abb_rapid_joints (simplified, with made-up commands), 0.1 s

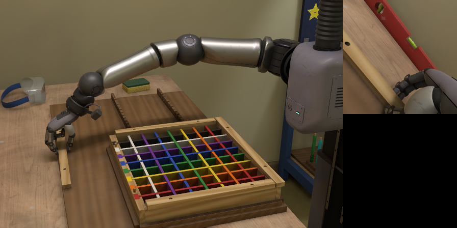R joints 99 22 49 41 -66 -38 17, 720 -202 32, 0 0 -100, 100 0 0, 17, tips 13 24 104, 19 54 105, 5 53 105, -8 29 52. Torso joints 759. Base. Camera 751 974 636, -26 -88 -40, -96 28 0
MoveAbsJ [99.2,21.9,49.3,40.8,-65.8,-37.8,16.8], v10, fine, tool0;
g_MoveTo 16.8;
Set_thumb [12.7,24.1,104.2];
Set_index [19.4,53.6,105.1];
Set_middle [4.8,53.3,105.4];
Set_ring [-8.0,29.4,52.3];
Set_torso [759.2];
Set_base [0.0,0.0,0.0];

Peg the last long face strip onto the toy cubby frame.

MoveAbsJ [103.1,22.9,50.6,42.2,-66.4,-41.6,16.6], v200, fine, tool0;
g_MoveTo 2.4;
Set_thumb [14.5,43.6,97.5];
Set_index [19.0,44.6,102.5];
Set_middle [4.5,43.6,101.5];
Set_ring [-8.0,29.3,52.3];
Set_base [0.0,0.1,0.0];
